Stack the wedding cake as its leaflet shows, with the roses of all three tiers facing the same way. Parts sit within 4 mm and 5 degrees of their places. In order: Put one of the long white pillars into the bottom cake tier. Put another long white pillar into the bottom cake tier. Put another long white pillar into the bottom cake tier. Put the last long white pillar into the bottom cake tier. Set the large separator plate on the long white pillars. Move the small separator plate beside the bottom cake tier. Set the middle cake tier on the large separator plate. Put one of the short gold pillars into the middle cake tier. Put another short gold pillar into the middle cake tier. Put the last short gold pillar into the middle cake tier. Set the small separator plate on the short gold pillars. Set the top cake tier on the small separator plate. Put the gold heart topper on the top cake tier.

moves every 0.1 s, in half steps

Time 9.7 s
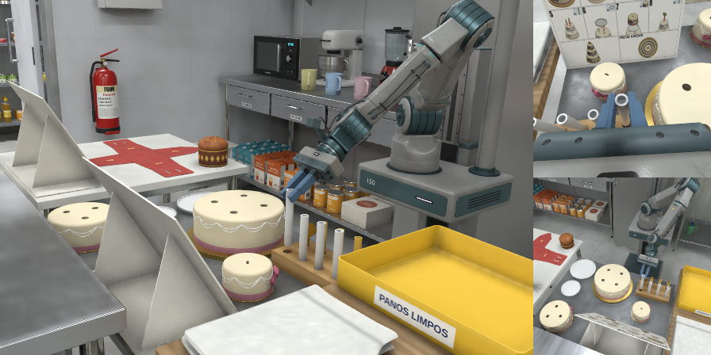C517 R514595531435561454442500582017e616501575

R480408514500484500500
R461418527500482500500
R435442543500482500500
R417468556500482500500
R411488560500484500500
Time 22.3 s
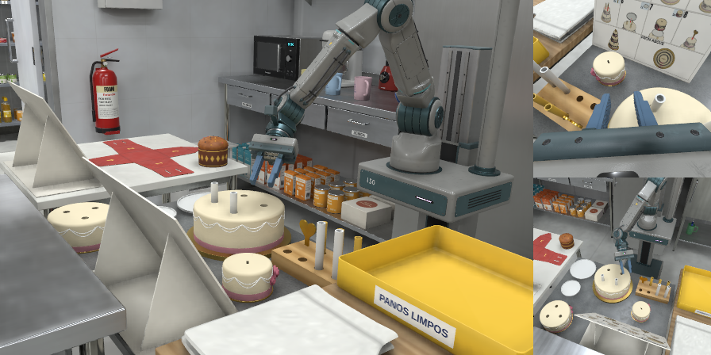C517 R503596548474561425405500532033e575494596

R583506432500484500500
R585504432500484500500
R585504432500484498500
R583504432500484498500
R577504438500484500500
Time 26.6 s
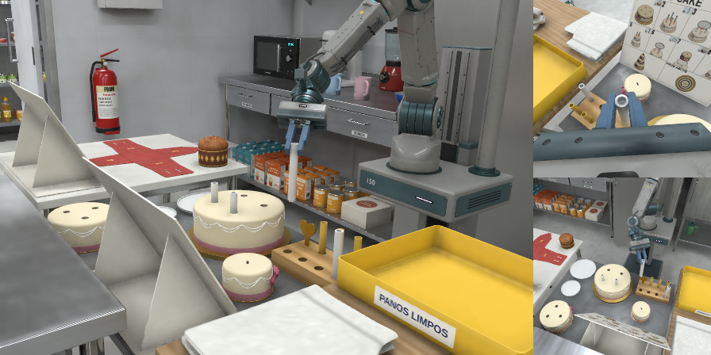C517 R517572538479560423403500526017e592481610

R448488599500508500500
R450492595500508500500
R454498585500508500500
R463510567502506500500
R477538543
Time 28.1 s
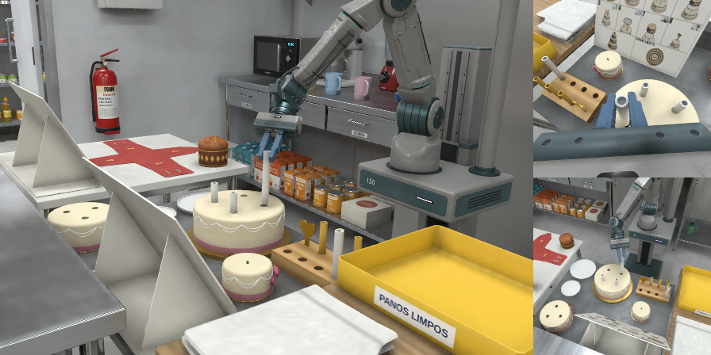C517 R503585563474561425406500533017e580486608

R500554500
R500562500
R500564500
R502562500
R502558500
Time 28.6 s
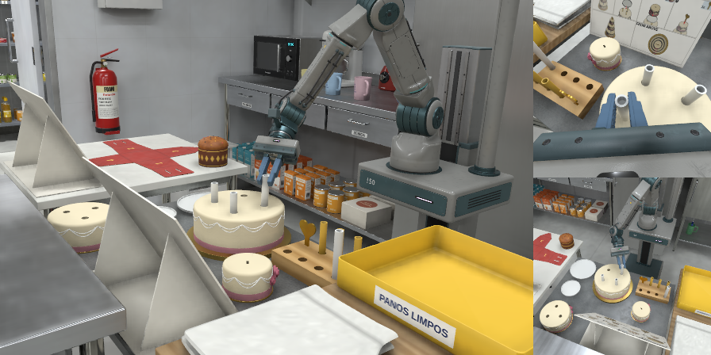C517 R503601563473560425406499533017e571494601

R502546500
R502534500
hold
R504506498502500500517
hold
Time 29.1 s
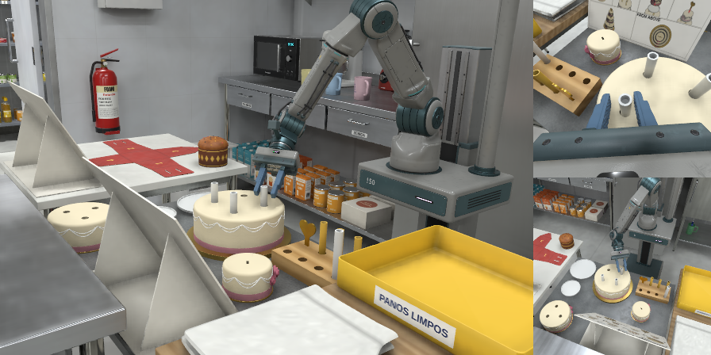C517 R503607563473561425406499533034e567498598

R500498500
R498498502
hold
hold
R500488504
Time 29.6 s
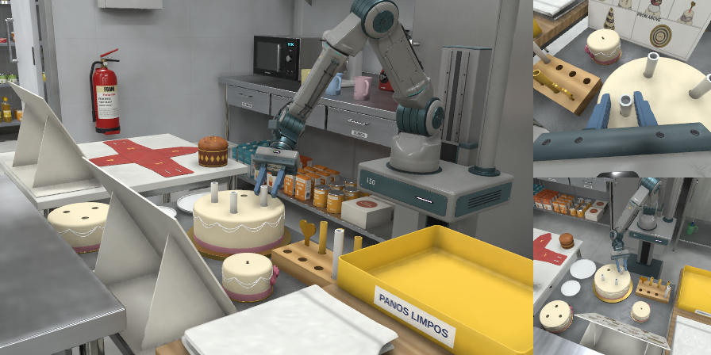C517 R503607563473561425406499533034e567498598

R502472506
R510452508498500498500
R518442504e541462525
R530454481
R543474453
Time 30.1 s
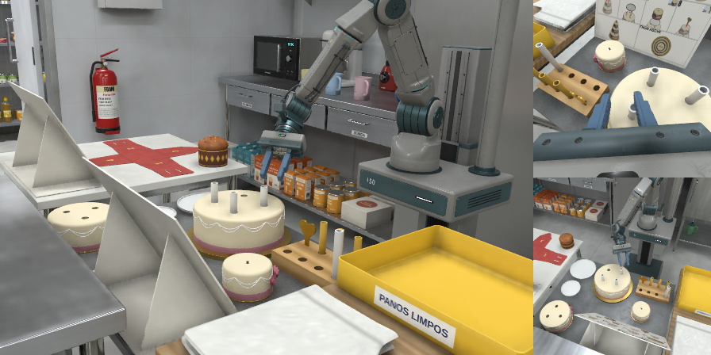C517 R508595562474560425406500533034e575490603

R556492429
R562500419500502500500
R566504413500504500500
R566506413
R566506413500502500500
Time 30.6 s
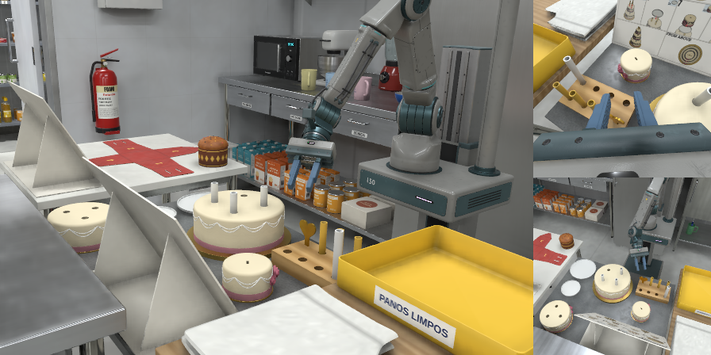C517 R524596540472561425406500535034e587487599

R566504413
R566504411500502500500
R566504413500504500500
R562504419
R554504429
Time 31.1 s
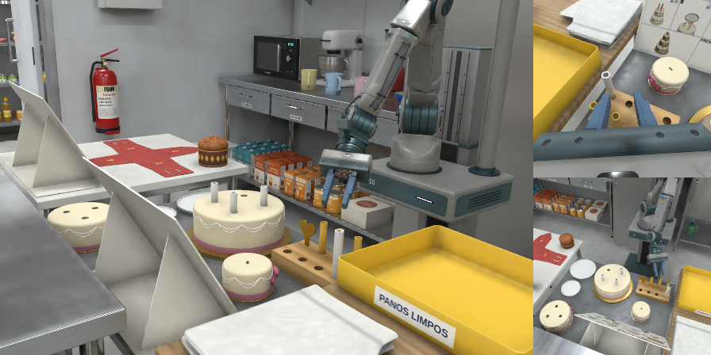C517 R541597518471561426407500537034e599489592

R539502447
R525502467
R512500486
hold
hold
hold
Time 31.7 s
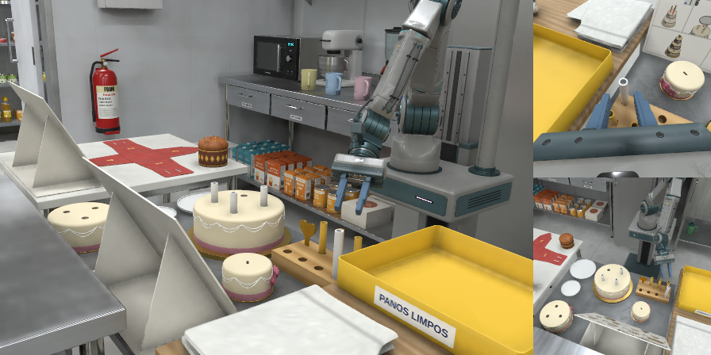C517 R546597512470561426407500537034e603490588

R496506492
R492514484
R485526470
R479534460
R479538456
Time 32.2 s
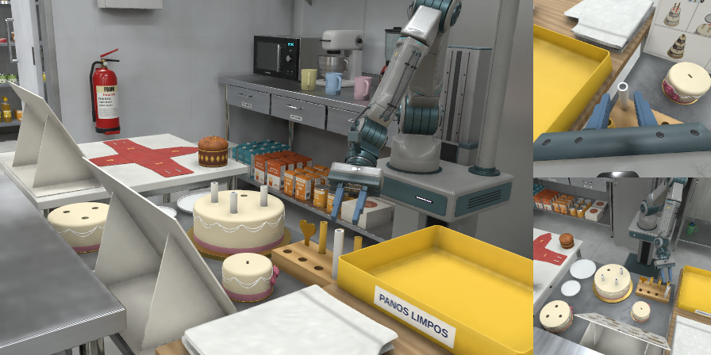C517 R543602506471561426407500537034e601495582

R481534458500502500500
R485526468
R492516478
R496508490
hold
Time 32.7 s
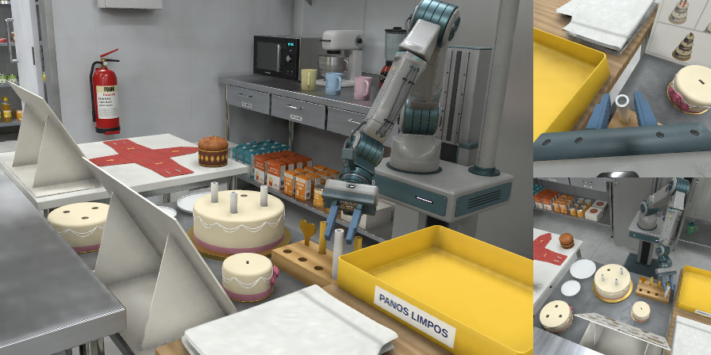C517 R540608499470561427407500538034e599502575

hold
R500498502500500500466
hold
R500500500
hold
hold
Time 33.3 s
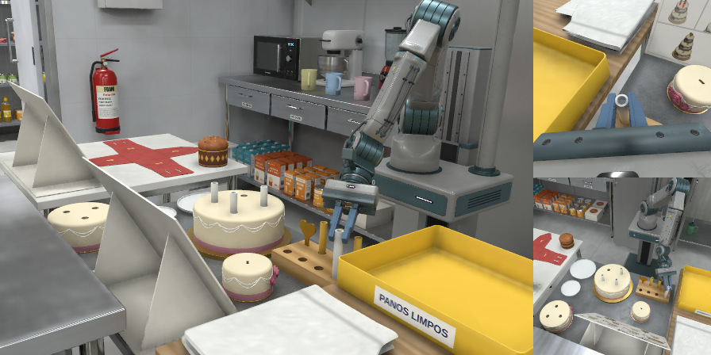C517 R540608499470561427408500538016e599502575

hold
R500488500
R500472500
R500444502
R498420502
R496402504
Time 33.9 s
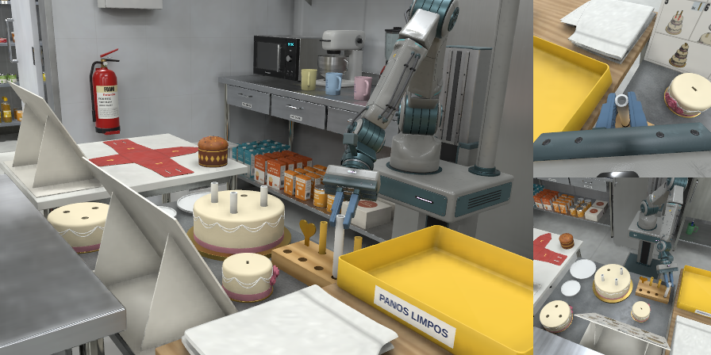C517 R540598499470561427407500538016e599495582

R492396510500498500500
R483404530
R467420553
R456448573
R448472585500498498500
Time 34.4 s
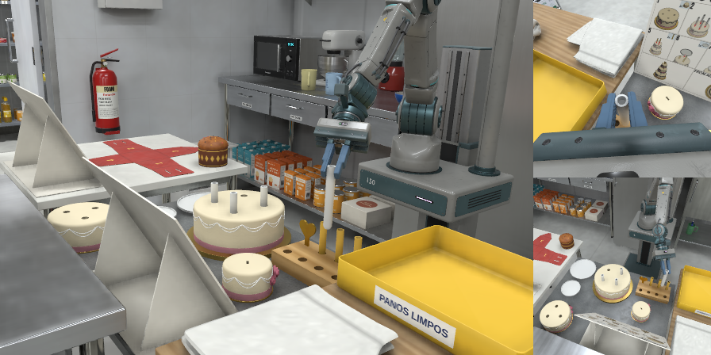C517 R534576509471561426407500537016e595483603

R444488591
R444492593500498500500
R444494593
R444494593500498500500
R442494593
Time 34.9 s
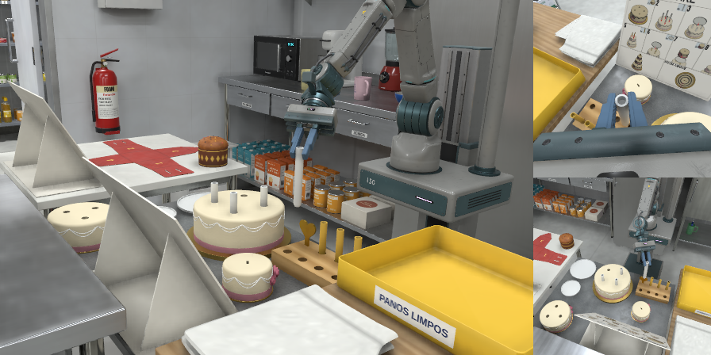C517 R519573533472561426406500535016e590480615

R444492593
R444492593
R444494593500498500500e482502514
R442494593
R444494591
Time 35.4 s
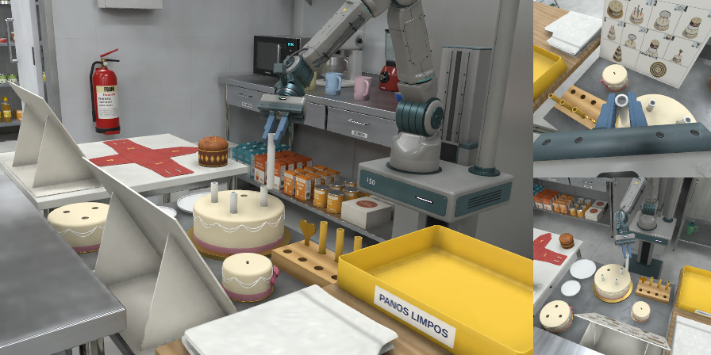C517 R504571557473561425406501534016e585480620

R444492593500498500500
R444494591
R450504581
R461516565
R477538541502500502500
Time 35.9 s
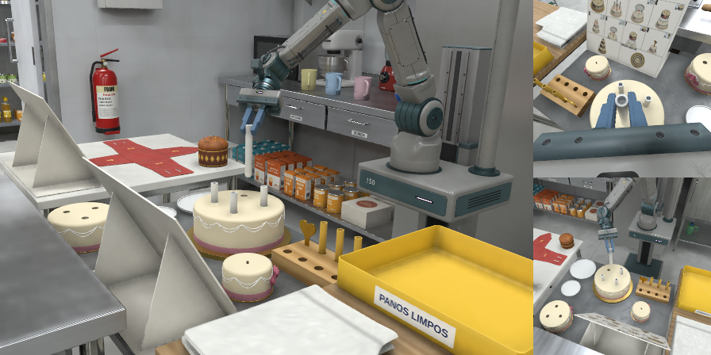C517 R491572579474560425406501533016e576483623

R488558518
R496556504
R498540500
R500518500
hold
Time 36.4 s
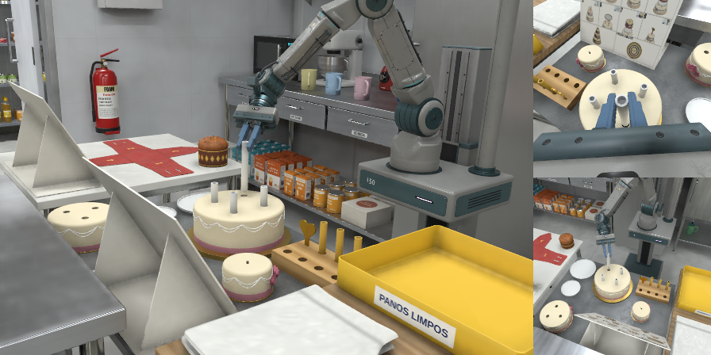C517 R489583581474561425406500533016e569487621

hold
hold
R502508500
R502520500
R502538500
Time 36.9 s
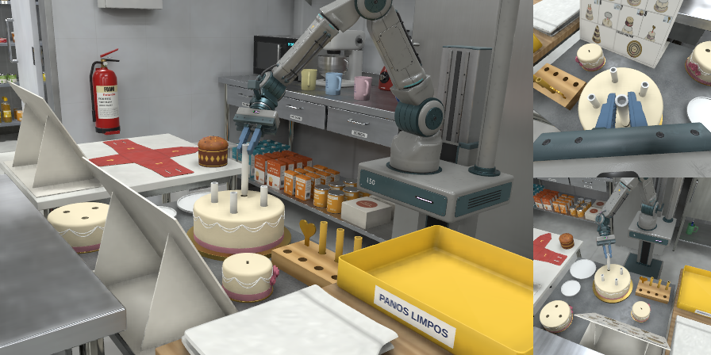C517 R489585581473561425406500533016e568488621

R502552500
R500560500
R500562500500500498500
R500560500
R502558500e466534481
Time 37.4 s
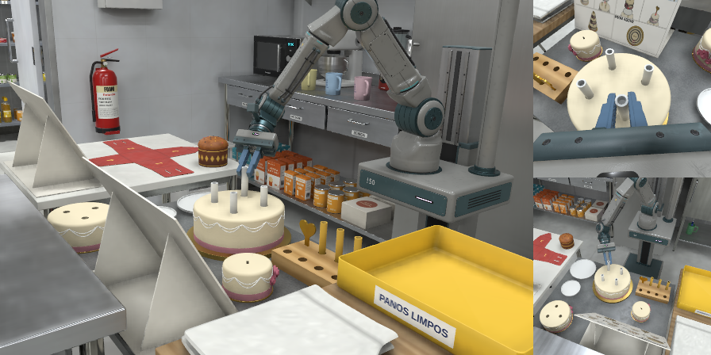C517 R489601581473561425406500533016e559495618

R502544500
R502530498
R502514500
R502504500500500500517
hold
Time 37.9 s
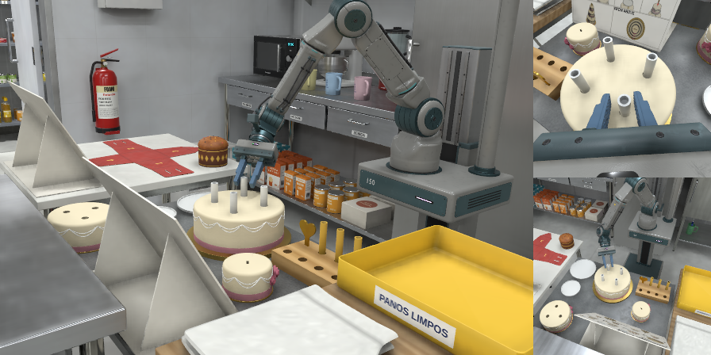C517 R489606581473561425406500533033e555499615

hold
hold
hold
hold
hold
R502488502
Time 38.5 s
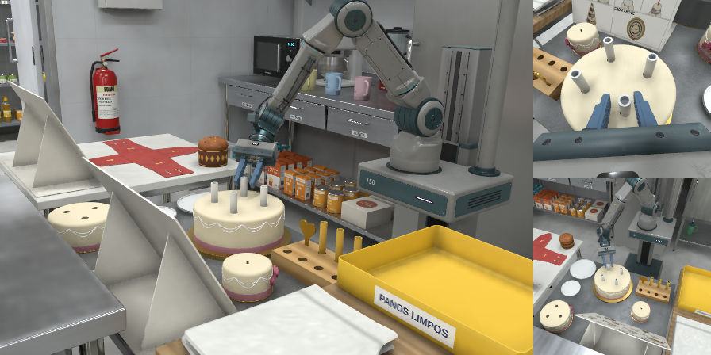C517 R489606581474561425406500533033e555499615

R502472508
R502456520500504496500
R501450532496512490500
R491472546490530478500
R481502560483548464500
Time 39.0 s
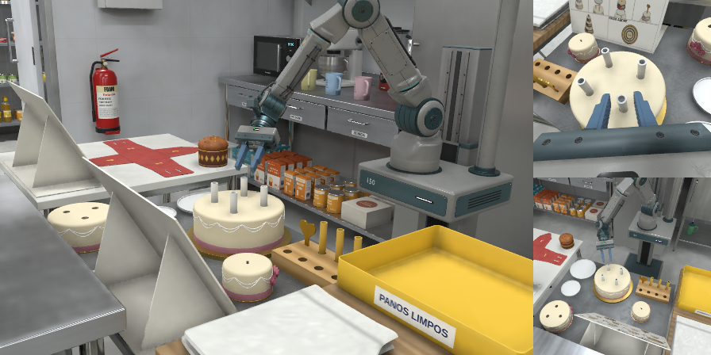C517 R489597588471560426410509543033e560493620

R473528569477560456500
R470540571473564455504
R470544573471566455500
R470544573469566457500
R472544573467566457500
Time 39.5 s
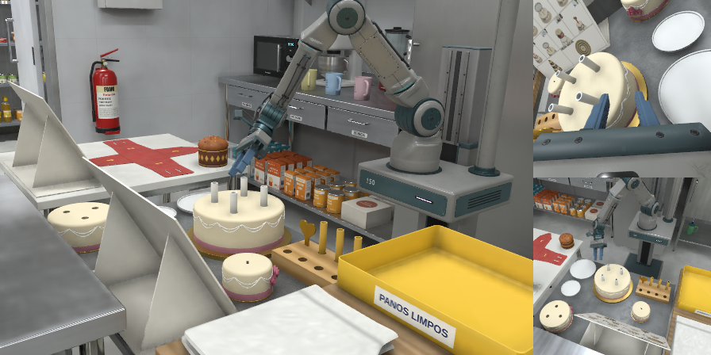C517 R481607606455559433458552575037e552498625

R472544573465566459500
R470544575463566461500
R472542573461564463503
R472542571461564465500
R473540569461560469495
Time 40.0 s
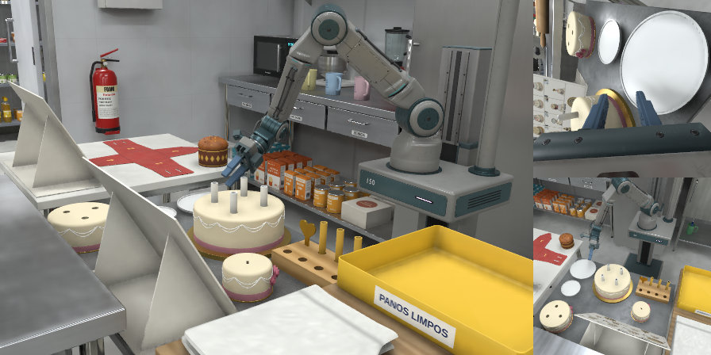C517 R473618625440558445525579556040e543506634

R481530552469546477500
R487518534480530484500
R494508514
R498504504498504498500
R500500502
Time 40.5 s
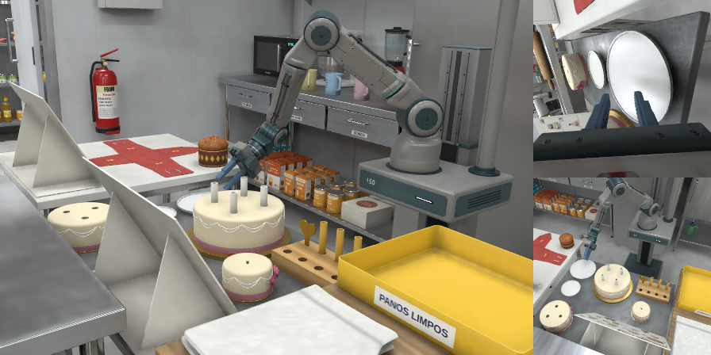C517 R470623633435558451546582534035e540510639

hold
hold
hold
B496500500
B484500500
B469500500
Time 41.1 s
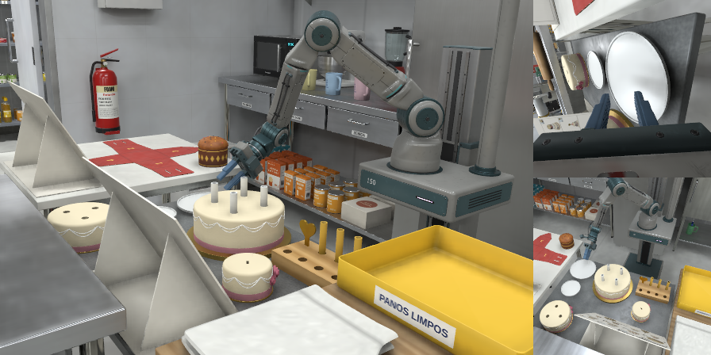C517 R472623634435558451546581535035e542510640

B460500500
B463500500
B477500500
hold
hold
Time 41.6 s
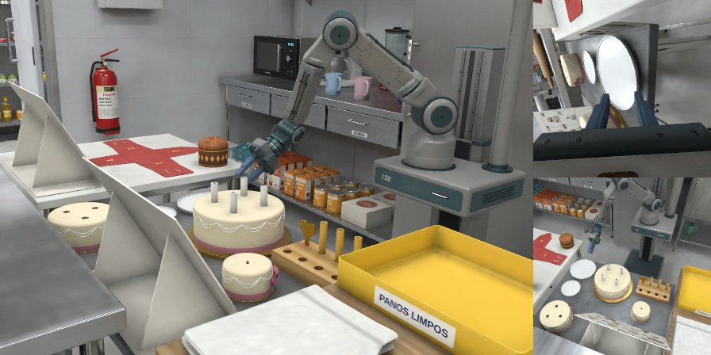C517 R484623643435558451546582534035e553510649

hold
hold
hold
hold
R492502494
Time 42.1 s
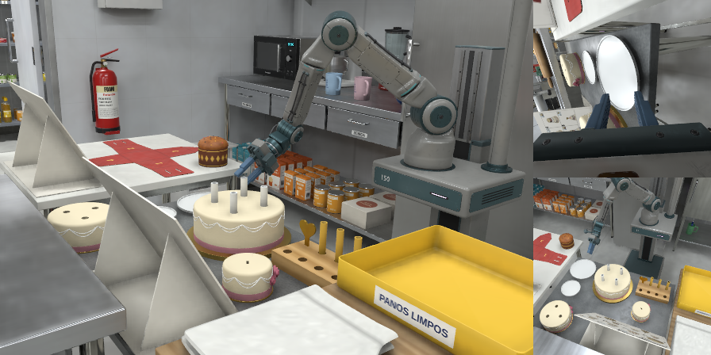C517 R483623643435558451546582535035e553510648

R484506488
R470514479
R461520473
R467526475
R482528486
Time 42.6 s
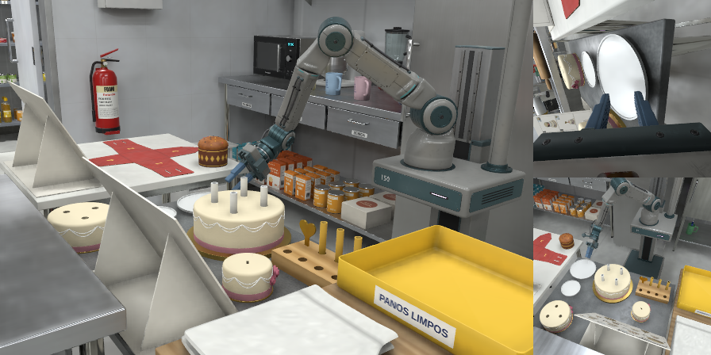C517 R476627637435558451546582535035e550515646

R502518502500502502500
R516508512
R526502519
R531502523
R528500521
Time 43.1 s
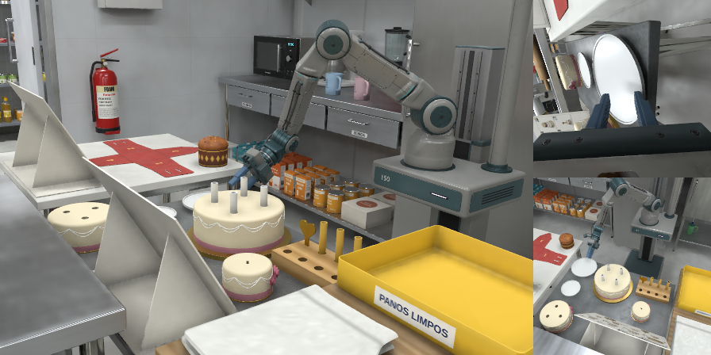C517 R480630640434557452546582534035e549516647

R522500516
hold
hold
R500500500
hold
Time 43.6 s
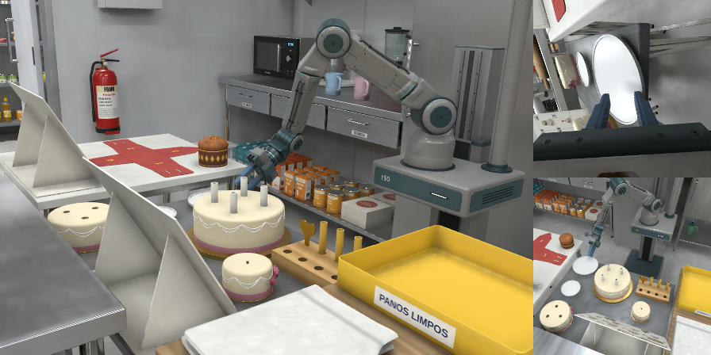C517 R483629642434557451546582534035e549515648

hold
R502492502498500500500
R504486504496500504500
R514488512488498514500
R524496517481498526500
